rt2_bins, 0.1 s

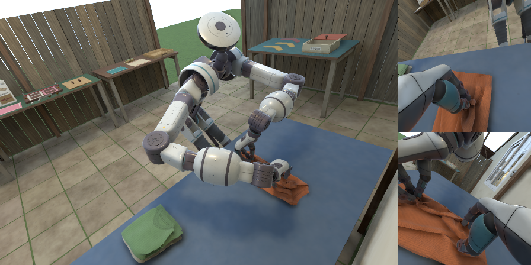R 632 -426 48, 6 26 -96, 28 92 26, 41, tips 22 27 153, 30 89 155, 6 89 154. L 452 -333 40, 27 8 -96, 88 38 28, 0, tips 20 -48 154, 32 -61 154, 6 -61 153. Base. Camera 788 -1140 828, -52 65 -56, 83 54 -15

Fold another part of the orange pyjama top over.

0 128 127 133 127 128 127 166 128 128 128 128 128 128 128 128 128 127 127 128 128 128 128 254 128 128 128 128 128 128 128 128 128 128 128 128
